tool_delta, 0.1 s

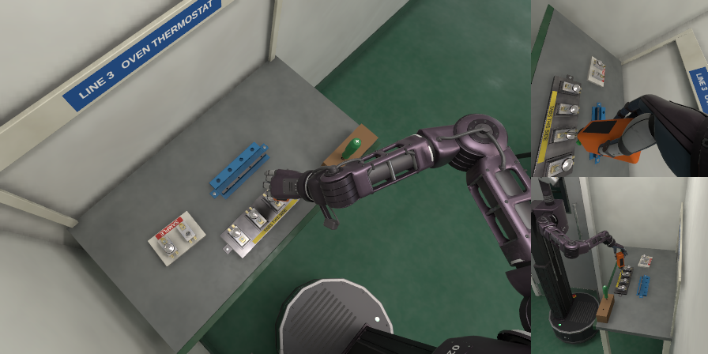R 92 759 228, 7 93 36, -100 8 -2, 36, tips 19 13 107, 20 62 106, 2 60 104, -11 58 104, -24 79 90. Base. Camera 1824, 6 95 32, 100 -6 0

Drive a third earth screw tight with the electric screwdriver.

R501499506501500502485t495534492i499486497m501488495r501490497l500500500 B500500500
